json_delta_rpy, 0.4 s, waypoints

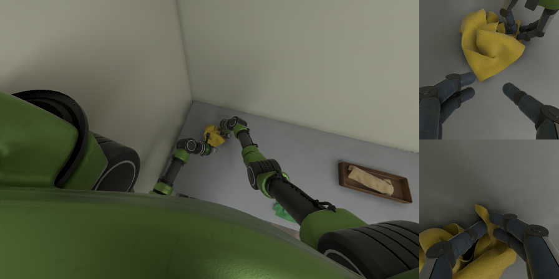R 564 64 817, 0 0 -100, -45 -89 -1, 4, tips 0 -10 146, 12 9 147, -12 12 146. L 418 134 901, 50 0 -87, -7 -100 -4, 36, tips 0 27 145, 12 -26 147, -12 -26 147. Base. Head 18 66. Camera 89 19 1764, 39 13 -91, 30 -95 0

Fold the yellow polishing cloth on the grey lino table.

{"right": {"position": {"x": -1.1, "y": -1.1, "z": -3.3}, "rotation": {"roll": -0.5, "pitch": 0.1, "yaw": -0.4}, "grip": 0.00, "thumb": {"thumb_x": 0.0, "thumb_y": 5.7, "thumb_z": -0.1}, "index": {"index_x": 0.0, "index_y": -6.7, "index_z": 0.3}, "middle": {"middle_x": 0.0, "middle_y": -7.9, "middle_z": 0.9}}, "left": {"position": {"x": 0.0, "y": -0.7, "z": 0.2}, "rotation": {"roll": 0.3, "pitch": 0.2, "yaw": 0.0}, "thumb": {"thumb_x": 0.0, "thumb_y": -0.1, "thumb_z": 0.0}, "index": {"index_x": 0.0, "index_y": 0.2, "index_z": 0.0}, "middle": {"middle_x": 0.0, "middle_y": -0.3, "middle_z": -0.1}}, "base": {"forward": -0.2, "left": 0.0, "turn_left": 0.0}}
